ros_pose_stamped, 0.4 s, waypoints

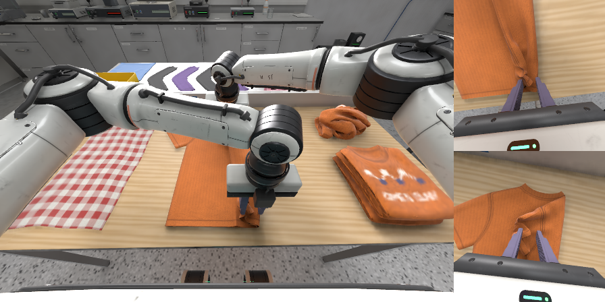R 607 -1 35, 28 0 -96, 1 -100 0, 37. L 295 -65 34, 0 0 -100, 0 -100 0, 35. Base. Head 0 49. Camera 148 0 428, 66 0 -75, 0 -100 0
right_pose: {position: {x: 0.6066, y: -0.0011, z: 0.0348}, orientation: {x: 0.990, y: 0.003, z: 0.140, w: 0.000}}
right_gripper: {position: 0.0372}
left_pose: {position: {x: 0.2946, y: -0.0648, z: 0.0344}, orientation: {x: -1.000, y: -0.002, z: 0.000, w: 0.001}}
left_gripper: {position: 0.0347}
base: {forward: 0.0000, left: 0.0000, turn_left: 0.000}
head: {pan: -0.001, tilt: 0.851}

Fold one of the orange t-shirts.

right_pose: {position: {x: 0.6083, y: 0.0015, z: 0.0236}, orientation: {x: 0.990, y: 0.003, z: 0.140, w: 0.001}}
left_pose: {position: {x: 0.2946, y: -0.0640, z: 0.0239}, orientation: {x: -1.000, y: -0.002, z: 0.000, w: 0.000}}
head: {pan: 0.001, tilt: 0.851}
